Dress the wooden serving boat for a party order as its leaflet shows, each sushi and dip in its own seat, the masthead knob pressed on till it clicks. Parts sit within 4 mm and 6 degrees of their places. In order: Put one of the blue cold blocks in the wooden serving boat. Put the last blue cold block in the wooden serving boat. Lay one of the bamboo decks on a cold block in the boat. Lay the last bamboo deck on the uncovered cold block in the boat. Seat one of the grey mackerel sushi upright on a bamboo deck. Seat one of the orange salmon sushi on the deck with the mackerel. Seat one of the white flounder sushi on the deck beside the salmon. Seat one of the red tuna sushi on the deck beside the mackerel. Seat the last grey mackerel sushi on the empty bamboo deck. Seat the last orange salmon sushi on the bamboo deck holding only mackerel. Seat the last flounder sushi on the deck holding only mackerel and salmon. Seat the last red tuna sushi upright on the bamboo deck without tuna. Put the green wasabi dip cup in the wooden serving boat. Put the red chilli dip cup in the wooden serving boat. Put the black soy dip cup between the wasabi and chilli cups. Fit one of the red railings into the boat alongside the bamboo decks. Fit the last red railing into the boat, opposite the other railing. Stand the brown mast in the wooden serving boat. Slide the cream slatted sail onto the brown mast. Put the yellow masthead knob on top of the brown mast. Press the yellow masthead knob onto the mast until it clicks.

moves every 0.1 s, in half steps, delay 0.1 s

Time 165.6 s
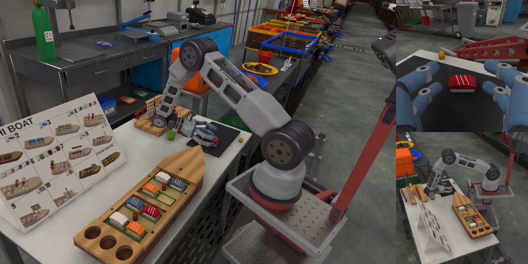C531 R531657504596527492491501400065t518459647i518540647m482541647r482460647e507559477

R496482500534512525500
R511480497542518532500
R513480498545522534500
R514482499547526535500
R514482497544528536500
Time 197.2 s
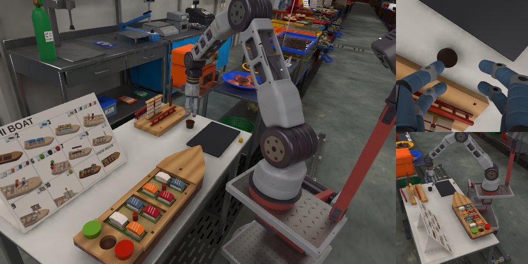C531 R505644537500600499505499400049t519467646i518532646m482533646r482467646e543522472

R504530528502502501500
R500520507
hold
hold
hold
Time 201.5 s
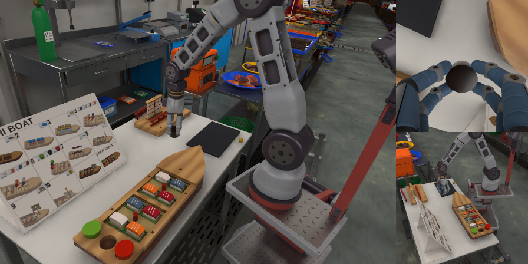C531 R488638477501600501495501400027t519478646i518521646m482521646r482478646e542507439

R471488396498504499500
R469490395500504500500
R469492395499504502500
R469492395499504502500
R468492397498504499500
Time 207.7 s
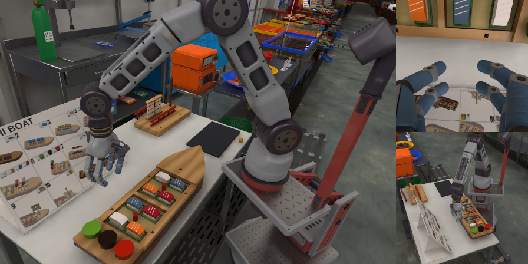C531 R442637403501600499459500409044t518470646i518530646m482529646r482470646e515516419

R501496514500504500500t500503500i500497500m500498500r500502500
R502492536500510500500t500504500i500495500m500496500r500504500
R503486565500518500500t500504500
R504482586500524500500t500504500i500496500m500496500r500504500
R503478600500526500500t500504500i500496500m500496500r500504500
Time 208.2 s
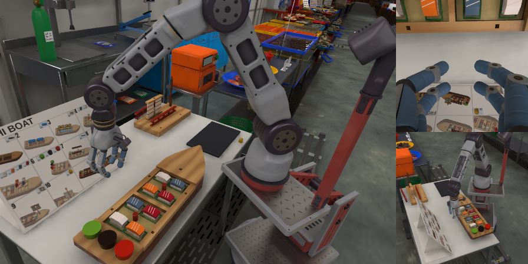C531 R442635413500600499450500413036t518474646i518526646m482526646r482474646e516515423

R503478604500526500500t500504500i500496500m500496500
R504480605501528498500t500501500i500499500m500499500r500501500
R504482605503528499500t500504499i500494499m500494499r500506499
R504486605503528499500t500501500i500499500m500500501r500500501
R504486605502528501500m500500501
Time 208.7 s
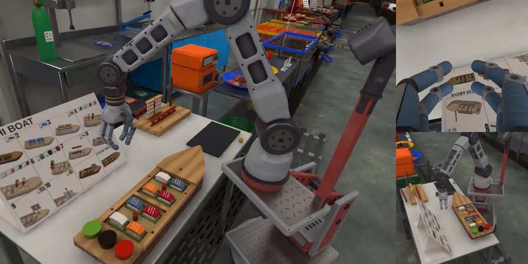C531 R443630438501600499432500427027t518478646i518521646m482522646r482478646e520512435

R503486604500530500500t500503500i500495499m500495499r500504499
R504488605501530498500t500500501i500501501m500499500r500501500
R503492607503528499500m500501500
R503492607502528501500i500503501
R503494607500528500500i500501500
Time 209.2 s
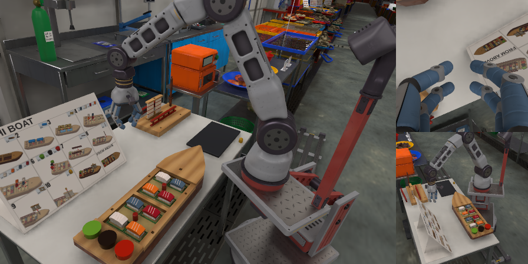C531 R444626469500600500414500450025t518480647i518520647m482520646r482480646e521513447

R504494605501528498500
R504498605503528499500
R503498607502528501500
R503500607502530501500
R503502607503530499500
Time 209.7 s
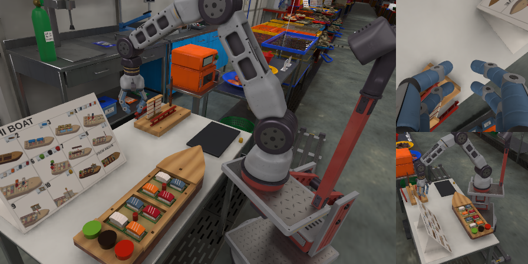C531 R444625498500600499403500474025t518480647i518521647m482521646r482479646e519517460

R503504607503528499500
R503506607500528500500
R503506607500528500500
R502508606502528501500
R503510604502528501500
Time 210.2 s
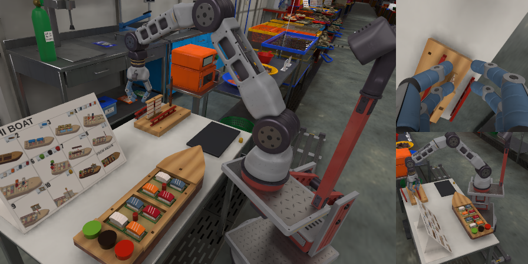C531 R445626527501600499400501501025t518480647i518521647m482521646r482479646e515526475

R504512605502528501500
R504514605501528498500
R503516607501528498500
R503520607502528501500
R504524603502528501500
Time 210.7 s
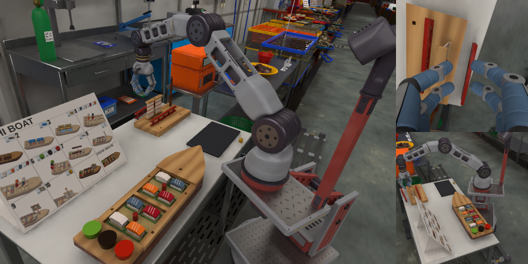C531 R445630555501600499404501527025t518480647i518521647m482521646r482479646e512541491

R503542584502524501500
R502562562502516501500
R500560535502510501500
R499546513
R499522502
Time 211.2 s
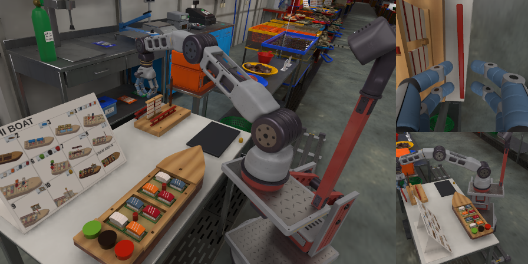C531 R446642572500600500409500542025t518480647i518521647m482521646r482479646e509561504

hold
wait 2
R500500500
R500502500
R502512501
R503524499498500499500
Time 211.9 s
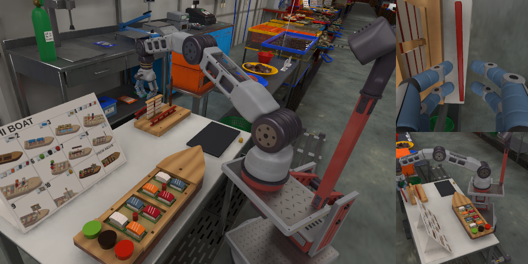C531 R446644572500600500409500542025t518480647i518521647m482521646r482479646e509562504

R504540500
R504550500498498499500
R503546499498498499500
R501538498t500503500i500498500m500499500r500501500
R500530500t500505500i500495500m500495500r500505500
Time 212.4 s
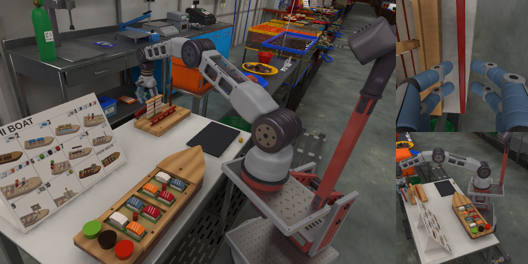C531 R447654572501600499409502541025t518480647i518521647m482521646r482479646e508566506

R500524500
R500512500i500499500m500499500r500501500
R500504500t500505498i500493498m500494498r500506498
Rt500500499i500499500m500498500r500501500
Rt500503500i500497500m500497500r500503500
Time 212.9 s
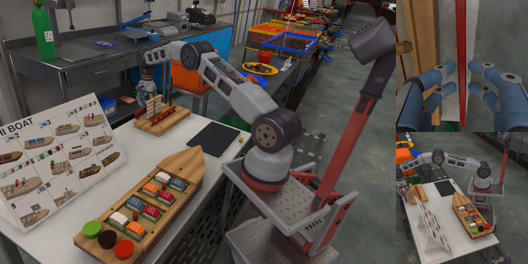C531 R447659572501600499409502541014t518485647i518516646m482517646r482484646e507569507

Rt500503501i500497501m500497501r500503501
Ri500496500m500496500
Rt501500500i500501500m500496500r500504500
Rt500506497i500491496m500492497r500508497
Rt500513494i500482491m500484492r500517492
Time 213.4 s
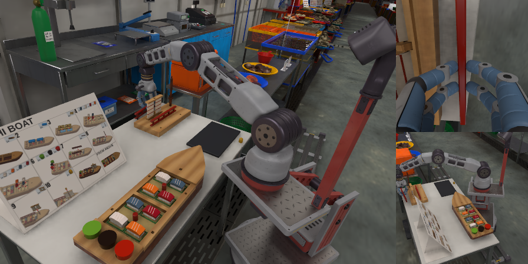C531 R447659572501600499409502541010t518487647i518514647m482513647r482488647e507568507

Rt500517491i500475487m500477487r500523487
Ri500477488m500478488
Rt500516492i500477489m500479489r500522489
hold
hold
R500484500
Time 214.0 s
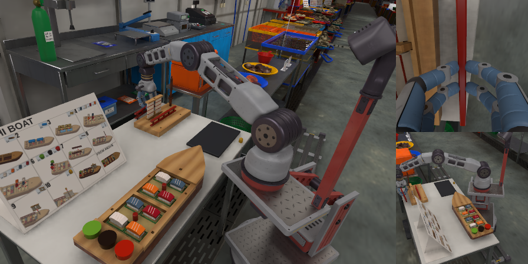C531 R447659572501600499409502541006t518490646i518512646m482511646r482489646e507569507

R500464500
R500434500
R499410497
R501396487
R501398475
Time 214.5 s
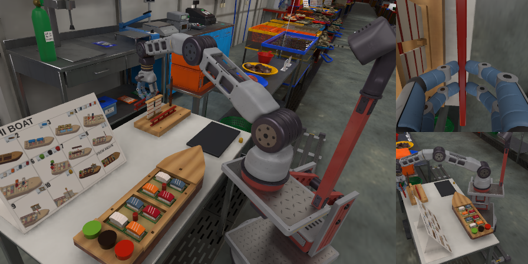C531 R447646572501600499409501541006t518490646i518512646m482511646r482489646e509563505

R502404457
R504416439500502500500
R509438419
R510460406
R509476396
